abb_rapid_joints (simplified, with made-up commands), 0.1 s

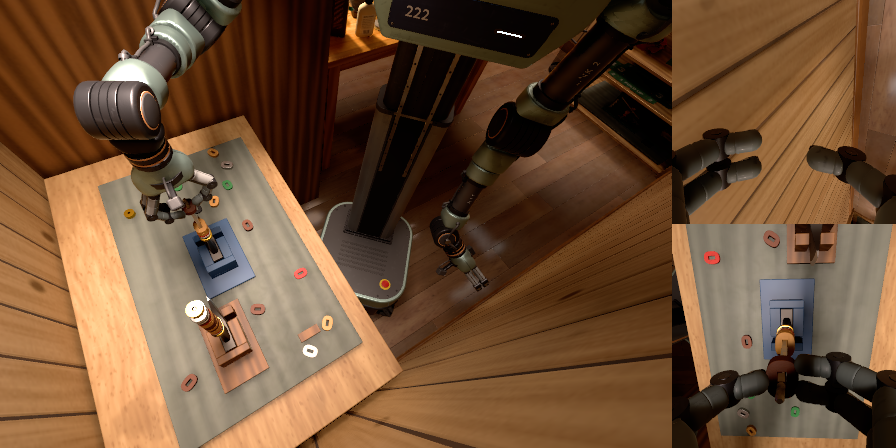R joints -2 47 113 51 -104 60, 395 -396 1014, -2 4 -100, 73 -68 -4, 18, tips 0 -20 129, 12 16 131, -12 16 131. L joints -8 -7 32 -85 -51 106, 201 331 633, 18 71 -69, -77 -33 -54, 33, tips 0 26 130, 12 -24 131, -12 -24 131. Torso joints 862. Base. Camera 646 -92 1547, -49 -4 -87, -24 97 9
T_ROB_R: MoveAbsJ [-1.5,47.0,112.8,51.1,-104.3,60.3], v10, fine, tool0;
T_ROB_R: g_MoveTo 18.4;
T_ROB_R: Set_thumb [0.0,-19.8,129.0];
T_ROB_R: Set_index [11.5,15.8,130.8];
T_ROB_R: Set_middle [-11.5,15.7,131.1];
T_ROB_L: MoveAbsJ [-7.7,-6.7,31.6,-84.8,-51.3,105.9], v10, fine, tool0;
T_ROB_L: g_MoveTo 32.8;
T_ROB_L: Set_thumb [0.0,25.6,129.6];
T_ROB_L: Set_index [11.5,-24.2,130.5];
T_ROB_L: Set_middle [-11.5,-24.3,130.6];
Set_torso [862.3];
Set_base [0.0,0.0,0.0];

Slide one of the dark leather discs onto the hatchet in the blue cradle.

T_ROB_R: MoveAbsJ [-2.6,42.9,109.8,46.2,-102.3,57.0], v200, fine, tool0;
T_ROB_R: g_MoveTo 3.3;
T_ROB_R: Set_thumb [0.0,-10.1,124.0];
T_ROB_R: Set_index [11.5,5.9,125.0];
T_ROB_R: Set_middle [-11.5,5.3,126.0];
T_ROB_L: g_MoveTo 32.4;
T_ROB_L: Set_thumb [0.0,25.4,129.1];
T_ROB_L: Set_index [11.5,-23.8,130.5];
T_ROB_L: Set_middle [-11.5,-23.8,130.6];
